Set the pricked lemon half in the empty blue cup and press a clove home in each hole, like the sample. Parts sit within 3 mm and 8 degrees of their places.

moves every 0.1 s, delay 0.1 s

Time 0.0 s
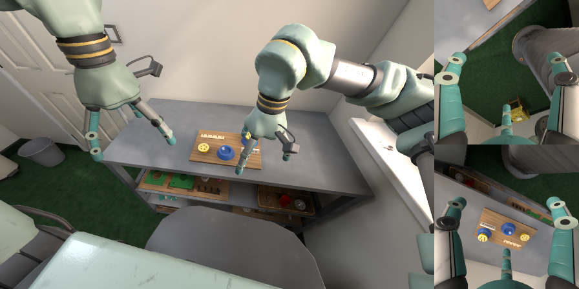C548 R527580314500600500402500522142t500418647i571541647m429541647e594537301 L454556308500600500598500478142t500582647i571459647m429459647e389493282

R501499499 L501499498
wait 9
B501503500
B503512500
B506525500
B509538500
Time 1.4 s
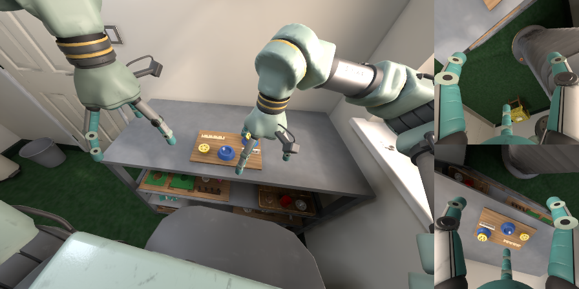C548 R527580314500600500402500522142t500418647i571541647m429541647e593537302 L454556308499600500598501478142t500582647i571459647m429459647e388493282

B512548501
B514555501
B515560501
B515561501
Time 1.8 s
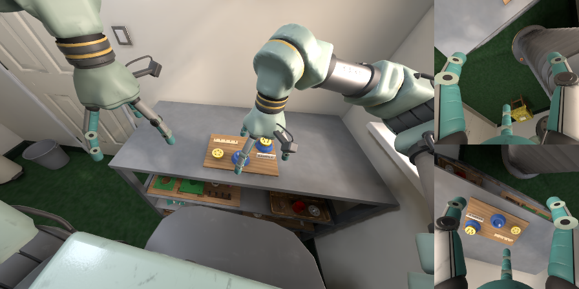C548 R527580314500600500402500522142t500418647i571541647m429541647e596537300 L453557308500600500598500478142t500582647i571459647m429459647e391493280

B515560501
B514554501
B512547500
L503498498 B509537500
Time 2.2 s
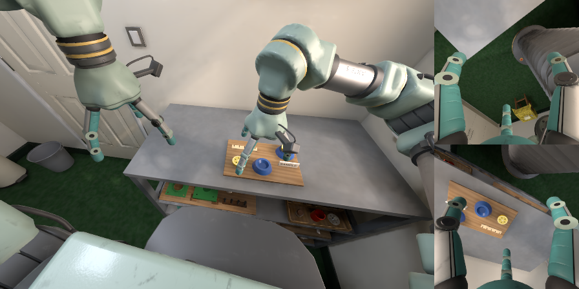C548 R527580313501600500402501522142t500418647i571541647m429541647e597537299 L454557307500600500598500478142t500582647i571459647m429459647e392492280

B506526500
B503513500
hold
hold
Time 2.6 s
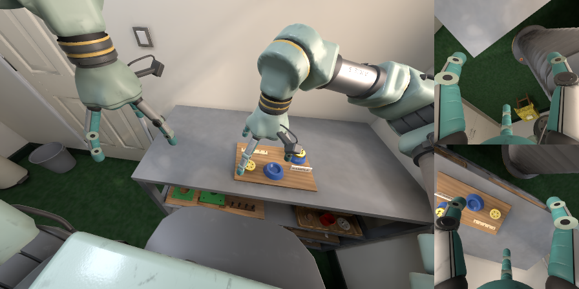C548 R528580313500600500402501522142t500418647i571541647m429541647e597537300 L455556307500600500598500478142t500582647i571459647m429459647e391492281

hold
R498499499
hold
hold
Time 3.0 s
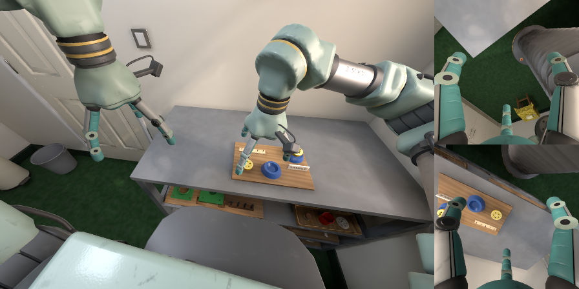C548 R527580314500600500402500522142t500418647i571541647m429541647e593537301 L454556308500600500598500478142t500582647i571459647m429459647e388493282

hold
hold
hold
hold
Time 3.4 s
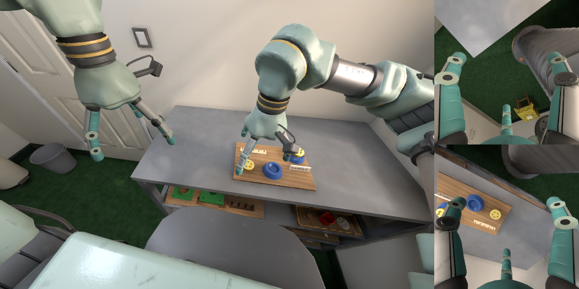C548 R527580313500600500402500522142t500418647i571541647m429541647e594537301 L454556308500600500598500478142t500582647i571459647m429459647e389493282

hold
hold
R502507506500501500500t500502500i498499500m502499500
R505515514500502500500t500511500i491495500m509495500
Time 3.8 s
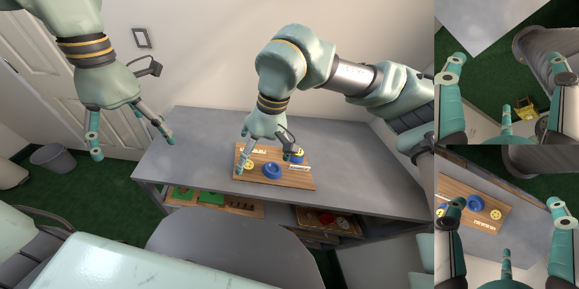C548 R527580314500600500402500522142t500418647i571541647m429541647e594537301 L454556308500600500598500478142t500582647i571459647m429459647e389493282

R509528524500503500500t500512500i490494500m510494500
R512538531500503500500t500510500i491495500m509495500
R512548534500503500500t500507499i491495499m509495499
R512554534501503500500t500506500i491495500m509495500
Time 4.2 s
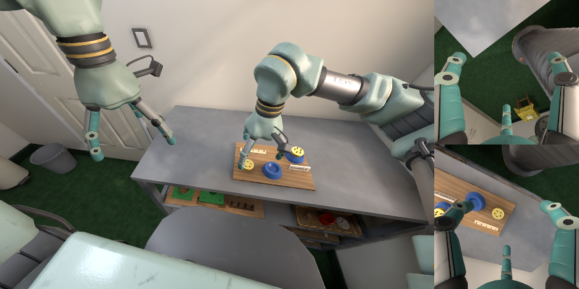C548 R530591323500600499403500525119t500432647i558534647m442534647e595544301 L454556308500600500598500478142t500582647i571459647m429459647e389493282

R511557532501503500500t500505500i491495500m509495500
R510558529501503500500t500506500i490494500m510494500
R509555525501503500500t500507500i490494500m510494500
R508551521501503500500t500508500i496498500m504498500
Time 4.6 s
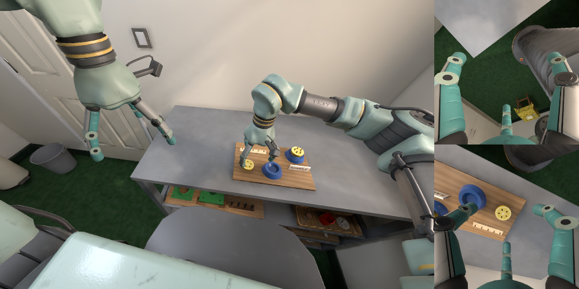C548 R533607332500600499404500528099t500438647i548528647m452528647e596553301 L454556308500600500598500478142t500582647i571459647m429459647e389493281

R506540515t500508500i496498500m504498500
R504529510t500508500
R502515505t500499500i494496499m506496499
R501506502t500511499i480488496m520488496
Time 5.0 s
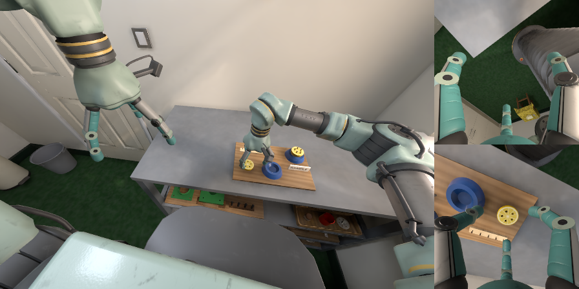C548 R534620337500600500404500530084t500448647i542525647m458525647e595563301 L454556308500600500598500478142t500582647i571459647m429459647e389493281

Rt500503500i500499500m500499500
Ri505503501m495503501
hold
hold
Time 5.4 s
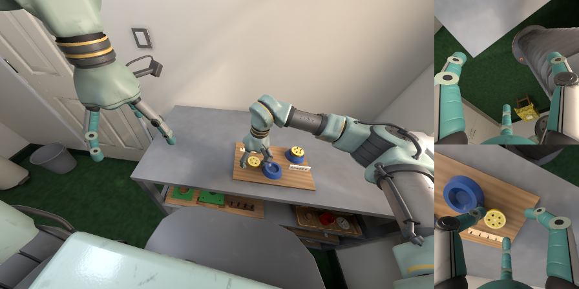C548 R534621337500600500404500530077t500452647i540523647m460523647e595563301 L454556308500600500598500478142t500582647i571459647m429459647e389493282

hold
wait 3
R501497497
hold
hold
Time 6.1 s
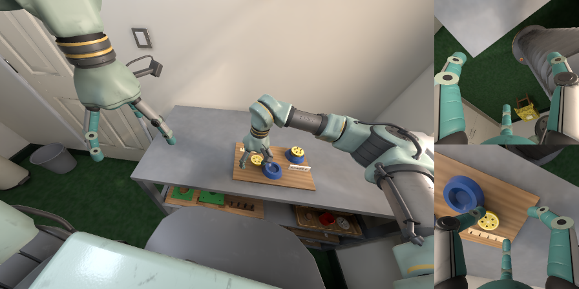C548 R534621337500600500405500530082t500451647i542524647m458524647e595563301 L454556308500600500598500478142t500582647i571459647m429459647e389493281

hold
hold
R507499504500493500500t500505500i496498500m504498500
R514500509500485500500
R523503516500478500500t500505499i496498499m504498499
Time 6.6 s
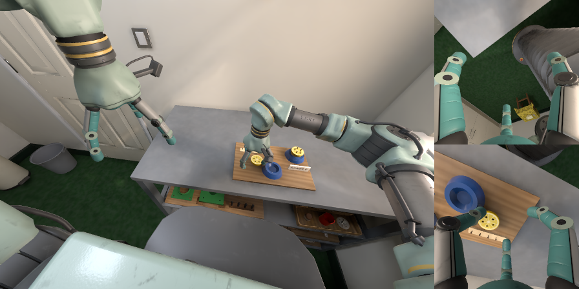C548 R535621338500600500404500527078t500453647i541524647m459524647e595563301 L454556308500600500598500478142t500582647i571459647m429459647e389493282

R527509520500475500500t500505496i496497497m504497497
R525521519500475500500t500505494i496497495m504497495
R519533514500475500500t500505494i495497494m505497494
R511535507501475500500t500504494i496498494m504498494
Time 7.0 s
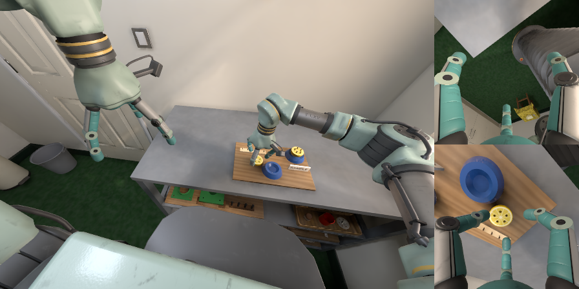C548 R543626344500600499400500498063t500461641i534519642m466519642e597562300 L454556308500600500598500478142t500582647i571459647m429459647e389493282

R505530502501474500500t500505494i496498494m504498494
R502520500501474500500t500503496i496498494m504498494
R501512499500476500500i496498494m504498494
R500506499500483500500t500501499i496498496m504498496
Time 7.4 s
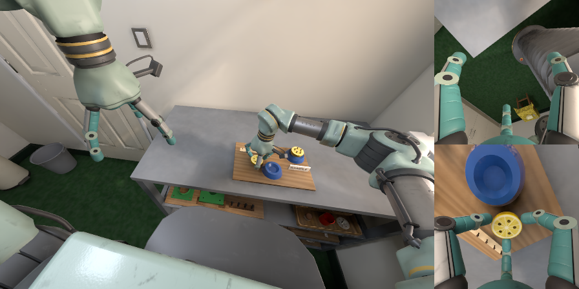C548 R544635345500600500405500470052t500465636i529517635m471517635e597566299 L454556308500600500598500478142t500582647i571459647m429459647e389493281

R500502499500490500500t500502498i500501500m500501500
Rt500502500i499499500m501499500
Rt500501503i496497499m505498499
R501499498t500501503i494496497m506496497
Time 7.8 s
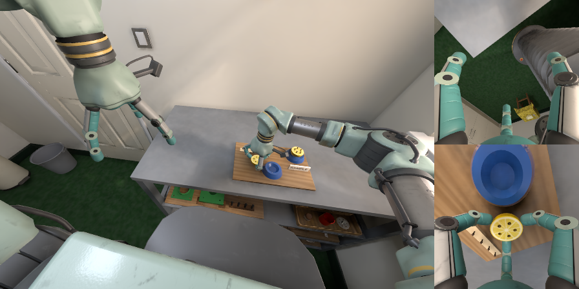C548 R544635345500600500408500462051t500466636i529516634m472516634e597566300 L454556308500600500598500478142t500582647i571459647m429459647e389493282

Rt500503501i493496497m507496497
Rt500504497m506497497
Rt500505497i494498498
Rm505498498
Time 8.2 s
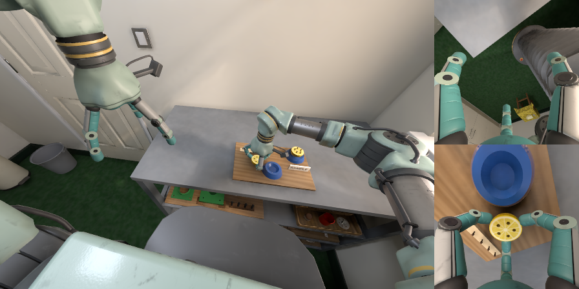C548 R544635345500600500408500462049t500466637i527515633m473515633e597566299 L454556308500600500598500478142t500582647i571459647m429459647e389493281

R501497499
R501491499
R502483498
R507474495
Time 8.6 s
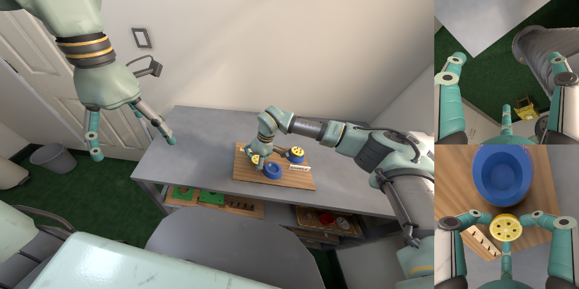C548 R545634345500600500408500462048t500466636i527515633m473515633e597565299 L454556308500600500598500478142t500582647i571459647m429459647e389493281

R513469490
R525470482
R534475477
R537486475
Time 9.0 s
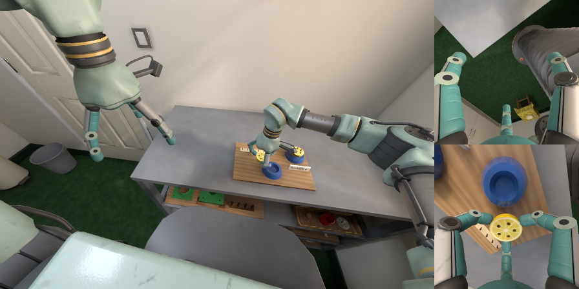C548 R549626342500600500408500462048t500466636i527515633m473515633e601560298 L454556308500600500598500478142t500582647i571459647m429459647e389493281

R534495476
R525503482
R517507488
R509506494
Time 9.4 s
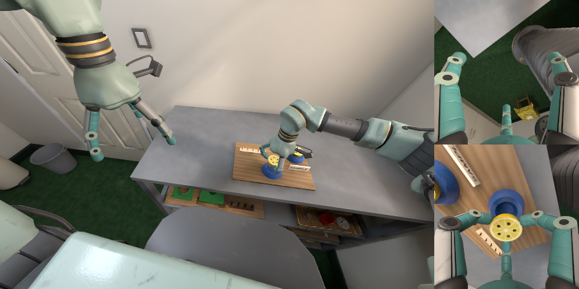C548 R559625335500600500408500462048t500466636i527515633m473515633e612558290 L454556308500600500598500478142t500582647i571459647m429459647e388493282

hold
hold
hold
hold
R499504498500504500500
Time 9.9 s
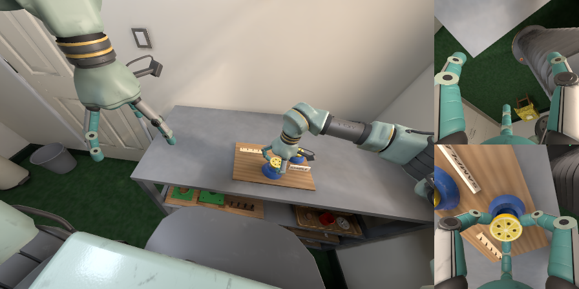C548 R560626335500600500408500462048t500466636i527515633m473515633e613559289 L454556308500600500598500478142t500582647i571459647m429459647e389493282

R499510498500507500500
R498514498500510500500
R499514499500510500500
R499510499500509501500
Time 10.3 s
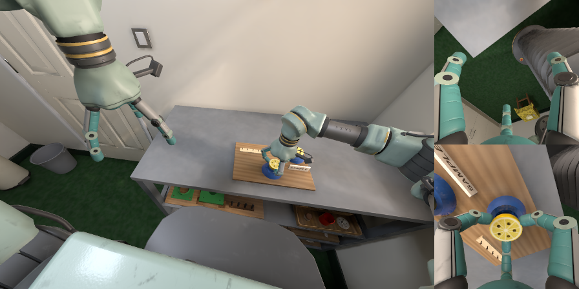C548 R560630334500600500405500470048t500466636i527515633m473515633e613562289 L454556308500600500598500478142t500582647i571459647m429459647e389493282

R500507499501506501500t500504498i496497498
hold
hold
R500499499500501500500
